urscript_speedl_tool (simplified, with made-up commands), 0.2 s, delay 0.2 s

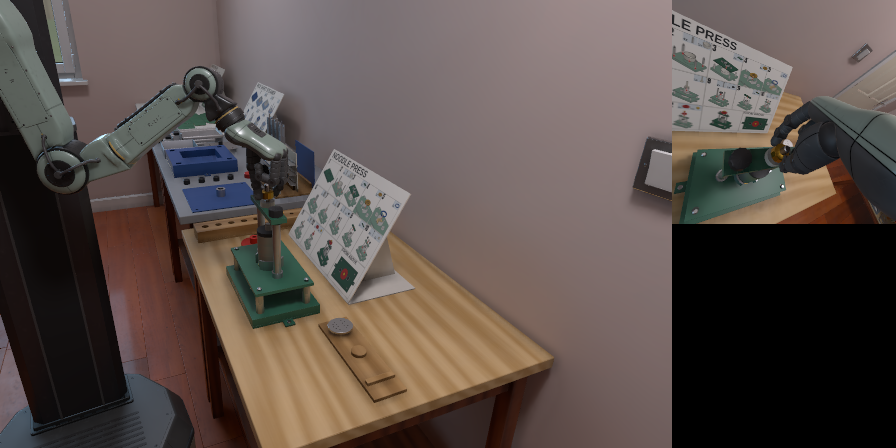R -145 369 1010, 0 100 0, 98 0 -18, 2, tips 4 40 149, 37 68 150, 8 54 85, -14 50 75. Base. Camera 1397, 1 40 91, 100 -3 0

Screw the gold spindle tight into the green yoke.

speedl(in_tool([0.000, 0.000, 0.000, 0.00, 0.00, 0.00]), a=5)
rq_move(255)
set_thumb([0.013, -0.001, -0.010])
set_index([-0.015, 0.002, -0.004])
set_middle([0.000, 0.000, 0.000])
set_ring([0.000, 0.000, 0.000])
set_base([0.000, 0.000, 0.00])
